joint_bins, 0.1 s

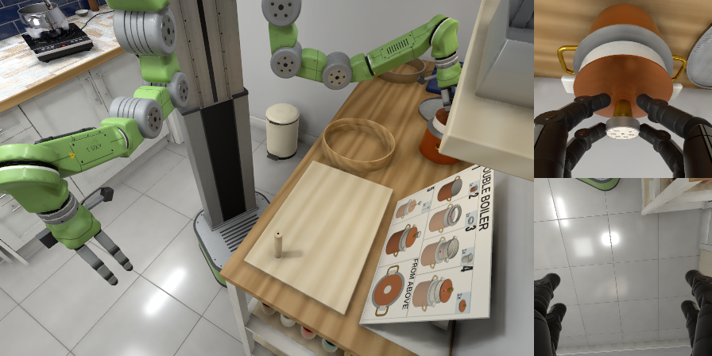R joints 40 -4 89 32 111 158 46, 423 -487 1052, 0 0 -100, 91 42 0, 126, tips 18 -74 147, 18 74 147, -18 74 147, -18 -74 147. L joints 52 6 60 57 153 112 37, 477 632 1056, 43 28 -85, -54 84 0, 25, tips 19 21 147, 18 -21 147, -18 -24 147, -18 25 147. Torso joints 760. Base. Camera 886 -334 1614, -60 34 -72, 52 86 -2

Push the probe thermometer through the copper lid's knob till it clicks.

128 128 128 128 128 128 128 255 128 128 128 128 128 128 128 128 128 128 128 128 128 128 128 128 128 129 128 88 128 132 128 128 123 128 128 124 130 128 133 130 128 128 128 128
